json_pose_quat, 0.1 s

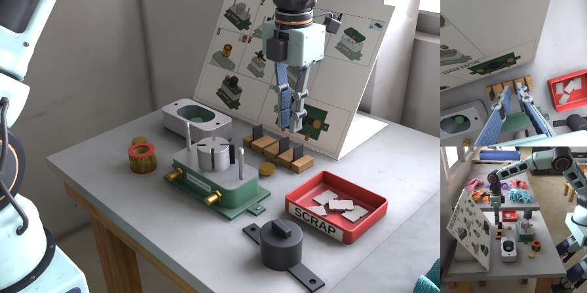R 581 -25 82, -2 -1 -100, -4 -100 1, 17. Camera -55 -538 513, 57 64 -51, 73 -68 -5
{"arm": {"position": [0.581, -0.025, 0.082], "rotation": [0.004, 1.000, -0.022, -0.010], "gripper": 0.017}}

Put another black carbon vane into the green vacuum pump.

{"arm": {"position": [0.583, -0.025, 0.077], "rotation": [0.005, 1.000, -0.019, -0.002]}}
